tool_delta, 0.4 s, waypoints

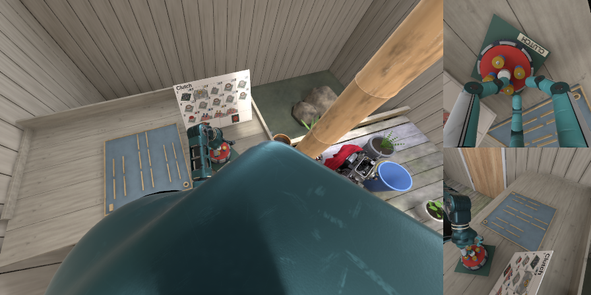R -38 777 388, 0 100 0, -74 0 -67, 35, tips 0 -25 153, 23 13 152, -22 13 153. Base. Head -53 63. Camera 885, 0 89 46, 100 0 0

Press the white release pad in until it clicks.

R500500507499499501509t500495500i504502500m496502500 B500500499 E501500
